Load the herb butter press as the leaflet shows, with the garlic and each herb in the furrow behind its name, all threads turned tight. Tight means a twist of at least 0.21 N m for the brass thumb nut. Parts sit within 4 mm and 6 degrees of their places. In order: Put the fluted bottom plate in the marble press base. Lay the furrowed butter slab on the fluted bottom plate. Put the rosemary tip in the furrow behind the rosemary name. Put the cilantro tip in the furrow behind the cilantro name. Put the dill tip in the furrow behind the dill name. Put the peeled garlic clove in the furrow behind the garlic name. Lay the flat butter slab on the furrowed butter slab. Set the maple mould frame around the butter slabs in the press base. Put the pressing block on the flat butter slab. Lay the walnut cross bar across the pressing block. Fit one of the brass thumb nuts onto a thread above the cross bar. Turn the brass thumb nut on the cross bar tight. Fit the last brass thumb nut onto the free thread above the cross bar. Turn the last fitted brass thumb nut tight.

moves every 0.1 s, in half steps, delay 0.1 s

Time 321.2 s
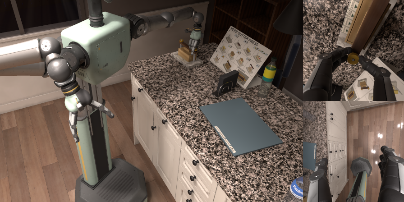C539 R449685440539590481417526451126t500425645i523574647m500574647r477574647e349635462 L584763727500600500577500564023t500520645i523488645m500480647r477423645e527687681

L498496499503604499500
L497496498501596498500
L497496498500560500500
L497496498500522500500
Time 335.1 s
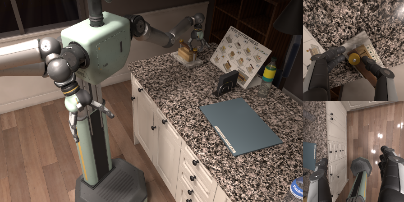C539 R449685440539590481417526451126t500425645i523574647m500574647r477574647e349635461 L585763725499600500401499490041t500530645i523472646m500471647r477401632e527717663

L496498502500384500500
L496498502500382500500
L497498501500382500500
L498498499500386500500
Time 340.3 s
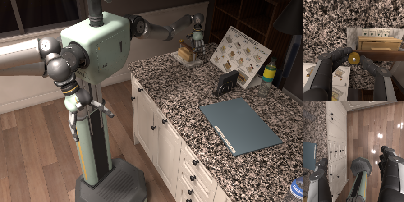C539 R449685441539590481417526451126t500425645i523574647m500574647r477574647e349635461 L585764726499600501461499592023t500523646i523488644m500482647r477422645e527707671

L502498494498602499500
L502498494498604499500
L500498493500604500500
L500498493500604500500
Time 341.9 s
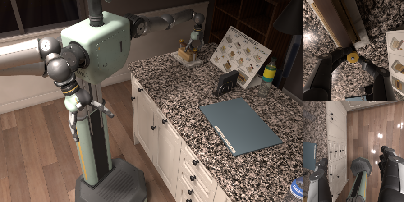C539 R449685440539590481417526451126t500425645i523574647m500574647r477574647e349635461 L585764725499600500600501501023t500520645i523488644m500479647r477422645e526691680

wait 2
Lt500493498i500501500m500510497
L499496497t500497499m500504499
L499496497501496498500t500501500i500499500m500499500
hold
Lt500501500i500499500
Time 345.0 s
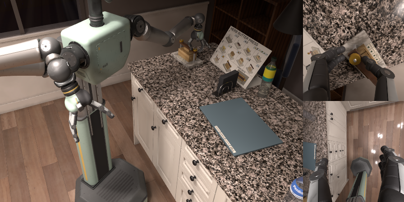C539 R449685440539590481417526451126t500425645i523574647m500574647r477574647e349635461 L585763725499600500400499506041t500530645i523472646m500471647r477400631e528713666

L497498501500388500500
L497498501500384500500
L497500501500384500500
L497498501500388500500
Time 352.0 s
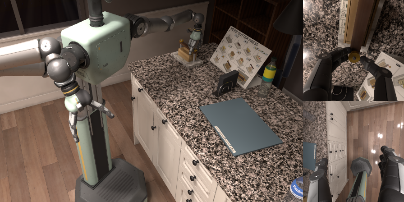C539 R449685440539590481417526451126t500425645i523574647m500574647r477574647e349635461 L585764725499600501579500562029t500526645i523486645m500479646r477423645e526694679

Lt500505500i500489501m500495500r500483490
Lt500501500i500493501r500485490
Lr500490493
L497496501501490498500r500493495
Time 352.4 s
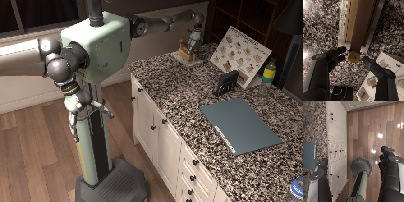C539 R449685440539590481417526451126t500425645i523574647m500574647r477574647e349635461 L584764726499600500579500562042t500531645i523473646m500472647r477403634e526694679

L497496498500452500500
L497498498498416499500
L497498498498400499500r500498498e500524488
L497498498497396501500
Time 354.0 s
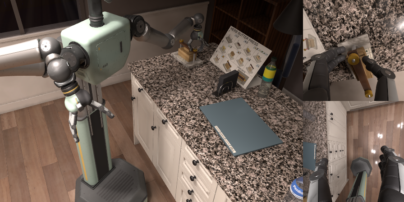C539 R449685440539590481417526451126t500425645i523574647m500574647r477574647e349635461 L585764725500600500402500480041t500531645i523472646m500472647r477399631e527717663

hold
hold
L493498507t500499500i500502500m500502500r500498498
L491498513t500495500i500505500m500505500
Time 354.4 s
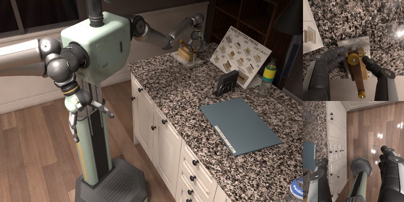C539 R449685440539590481417526451126t500425645i523574647m500574647r477574647e349635461 L584764726500600500404500472041t500531645i523472646m500472647r477399631e527717663

L493498510t500492500i500508500m500509500
Lt500489500i500510500m500511500
Lt500489500i500511500m500512500
Lt500489500i500506500m500499499
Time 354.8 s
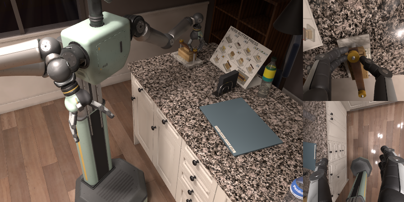C539 R449685440539590481417526451126t500425645i523574647m500574647r477574647e349635461 L584764727500600500404500473024t500521645i523482646m500479648r477400631e526717664

Lt500497499i500502499m500505498r500499499
Lt500489495i500506497m500513495r500501501
Lt500482490i500512494m500521492r500504504
L498498499500502500500t500482491r500507505
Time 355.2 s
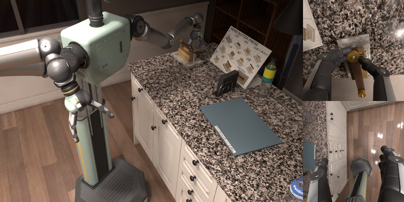C539 R449685440539590481417526451126t500425645i523574647m500574647r477574647e349635461 L584764727500600500404500473023t500519645i523488645m500479647r477401632e526717664

L498496499500520500500t500479491i500510496m500524492r500507505
L500496500500542500500r500507505
L501496498500550500500t500480491i500509497r500507504
L499496497501552498500t500479491r500507504
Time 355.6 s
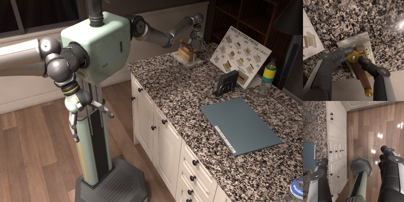C539 R449685440539590481417526451126t500425645i523574647m500574647r477574647e349635461 L584764727500600500400500492022t500519644i523491644m500480647r477409639e526715665

L499498497501552498500i500508497m500523491r500506504
L500496500500548500500i500506498r500507504
L502496501500536500500i500500501m500524490r500505502
L500496500500524500500t500479490i500498501m500525490r500502501
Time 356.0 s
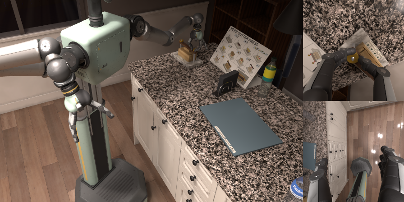C539 R449685440539590481417526451126t500425645i523574647m500574647r477574647e349635461 L584764727500600500405500530021t500519644i523496642m500479647r477419644e527713667

L500496500500520500500r500502500
L501498498500518500500r500503501
L498498499500494500500
hold
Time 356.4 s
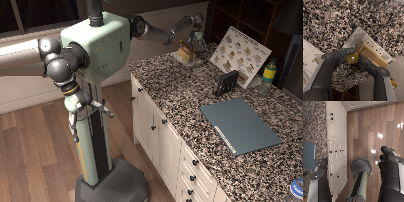C539 R449685440539590481417526451126t500425645i523574647m500574647r477574647e349635461 L584764727500600500408500539022t500519644i523495642m500479647r477421645e527712668

hold
hold
hold
L498498499500514500500t500478489i500501500m500527488
L499498497500528500500t500476489i500502500m500528488
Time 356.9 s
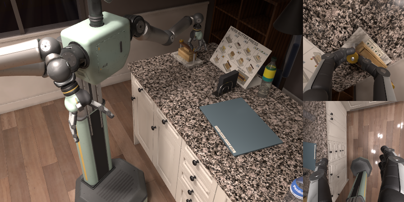C539 R449685440539590481417526451126t500425645i523574647m500574647r477574647e349635461 L584764727500600500408500538022t500518644i523495642m500479647r477422645e527712668

L501498498500534500500t500476488
L501498498501534498500m500529487
L499498497501522498500
hold
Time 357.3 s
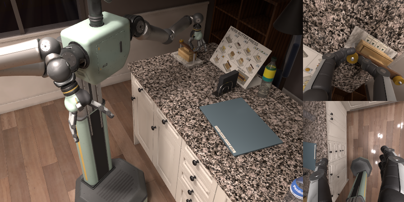C539 R449685440539590481417526451126t500425645i523574647m500574647r477574647e349635461 L584764727501600500417501556022t500518644i523496643m500479647r477422645e527711669

L501498498
Li500499500m500530487
L498498499500500500500
hold
Lt500477489i500507496m500529488
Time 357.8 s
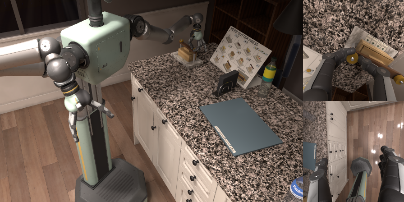C539 R449685440539590481417526451126t500425645i523574647m500574647r477574647e349635461 L584764727501600500417501556022t500518644i523496643m500478647r477422645e527711669

hold
L498498499500500500500
Li500500499m500530487
Lt500476489i500497502
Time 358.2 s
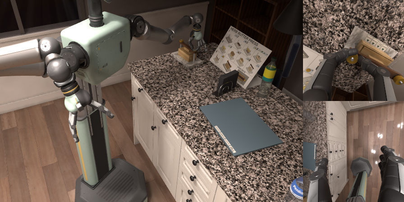C539 R449685440539590481417526451126t500425645i523574647m500574647r477574647e349635461 L584764727501600500417501555022t500518644i523502639m500478647r477422645e527711669

hold
Lt500477490m500529488
L498498499500504500500t500489496i500499500m500515495
L501496498502506501500t500501500i500501499m500501500
Lm500499500
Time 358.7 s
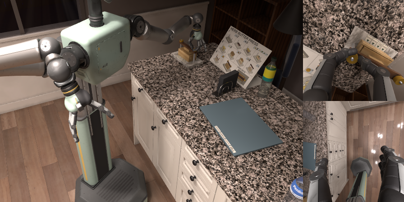C539 R449685440539590481417526451126t500425645i523574647m500574647r477574647e349635461 L584764727501600500417501556023t500518644i523500640m500478648r477422645e527711669

L501498498500504500500i500500499
Lt500500499i500499500
Lt500500499i500497500m500499500
Lt500504500i500492502m500496500r500497499
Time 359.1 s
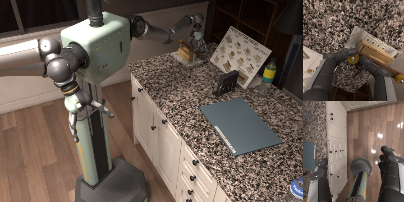C539 R449685440539590481417526451126t500425645i523574647m500574647r477574647e349635461 L584764727500600500418500557027t500522644i523500639m500477648r477422645e527710669

Lt500509500i500478505m500493499r500487493
Lt500515500i500472506m500491499r500484491
Lt500514500i500475504m500490499r500485490
Li500483502r500488491
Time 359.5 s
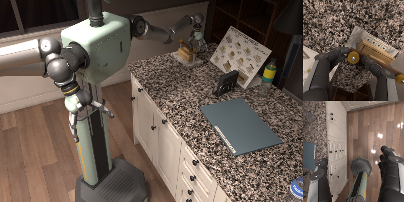C539 R449685440539590481417526451126t500425645i523574647m500574647r477574647e349635461 L585764727500600500418500557048t500534644i523474645m500468647r477407637e527710669

Lt500504500i500491501m500497499r500491493
Lm500499500
Lt500500501
Lr500499499
hold
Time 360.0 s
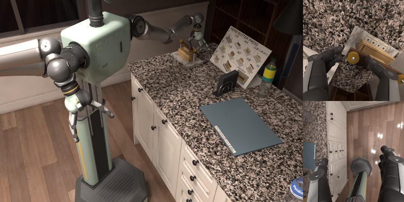C539 R449685440539590481417526451126t500425645i523574647m500574647r477574647e349635461 L584764727500600500418500557056t500538645i523466646m500464647r477398630e527710669

L495492497501500498500i500499500
L489484491505500496500
L481476481511500490500
L474470474514500485500e519562419
L466468468518500483500e509574401
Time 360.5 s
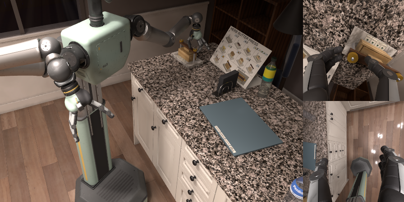C539 R449685441539590481417526451126t500425645i523574647m500574647r477574647e349635461 L583761725504600505418501558056t500537645i523465646m500464647r477398629e529715663

L458464461522500481500e500572397
L456462455523498479500e492564397
L450462451523498479500e486556400
L445466448523500479500e483548401
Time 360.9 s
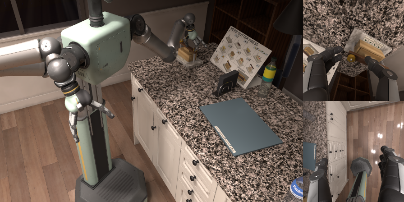C539 R449685440539590481417526451126t500425645i523574647m500574647r477574647e349635461 L575754717519596519418504558056t500537645i523465646m500464647r477398629e530730641

L445472445522500481500
L450478451517500485500
L462486463511500490500
L475492479506500494500
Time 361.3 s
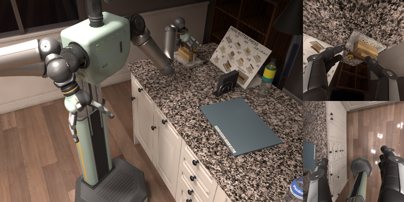C539 R449685440539590481417526451126t500425645i523574647m500574647r477574647e349635461 L564747705532588534419507559056t500537645i523465646m500464647r477398629e527738620

hold
hold
hold
hold
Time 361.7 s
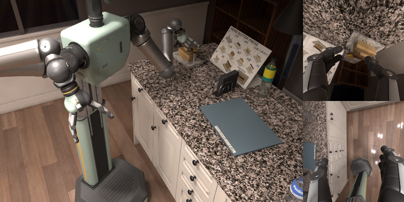C539 R449685440539590481417526451126t500425645i523574647m500574647r477574647e349635461 L562746702534587536420507559056t500537645i523465646m500464647r477398629e527739615

hold
hold
hold
L499500502
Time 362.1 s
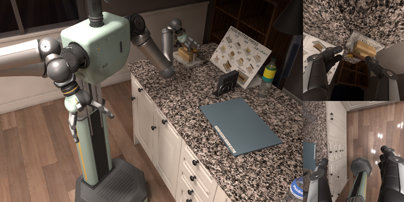C539 R449685440539590481417526451126t500425645i523574647m500574647r477574647e349635461 L562746702534587536420507559056t500537645i523465646m500464647r477398629e527739615

hold
hold
hold
hold
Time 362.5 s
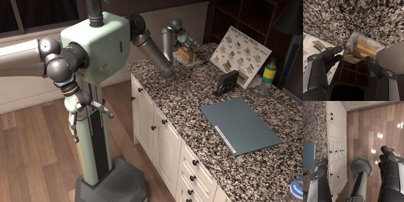C539 R449685440539590481417526451126t500425645i523574647m500574647r477574647e349635461 L562746702534587536420507559056t500537645i523465646m500464647r477398629e527739615

hold
hold
hold
hold
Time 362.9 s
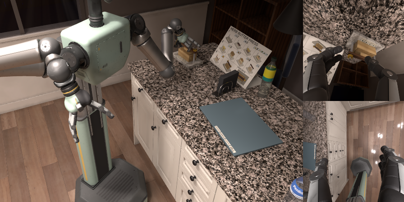C539 R449685440539590481417526451126t500425645i523574647m500574647r477574647e349635461 L562746702534587536420507559056t500537645i523465646m500464647r477398629e527739615

done
